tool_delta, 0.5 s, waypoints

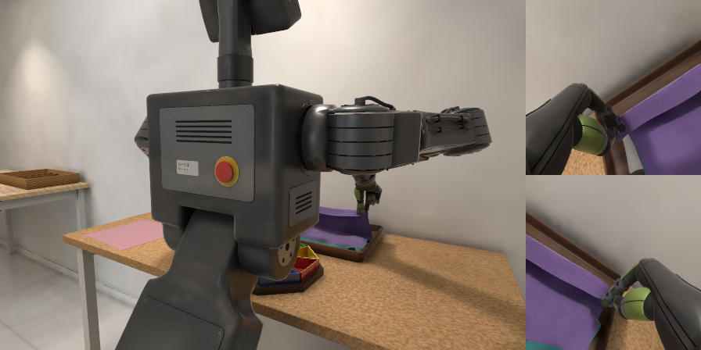R 334 275 1028, 1 99 11, 51 -10 85, 0, tips 12 57 119, 23 43 123, 5 69 124, -10 43 56, -22 42 51. L 164 280 1147, 11 99 4, -53 9 -84, 0, tips 13 -44 120, 23 -43 123, 6 -54 122, -10 -43 56, -22 -42 51. Base. Camera 386, 0 14 99, 100 -1 0

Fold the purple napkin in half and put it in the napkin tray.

R496470515503500500500t507521487i495489494m500489497r500500500l501499501 L501527514497500500500t506478489i495512493m499509496r500500500l501501500 B500500500
